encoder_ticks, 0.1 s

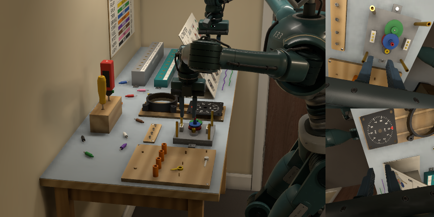R joints 137 58 -122 124 -66 85 -32, 351 -239 215, -1 -1 -100, 100 1 -1, 24. L joints 104 30 -110 111 97 -74 -12, 401 90 92, -1 0 -100, -100 -1 1, 29. Torso joints 407. Base. Camera 181 1768 809, 17 -91 -38, -98 -18 -1
3601,2709,656,3464,1298,3020,1682,24,3232,2391,797,3310,3156,1207,1912,29,407,0,0,2048

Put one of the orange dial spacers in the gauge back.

3599,2709,655,3466,1295,3017,1682,24,3232,2461,772,3291,3150,1209,1823,29,409,0,0,2048
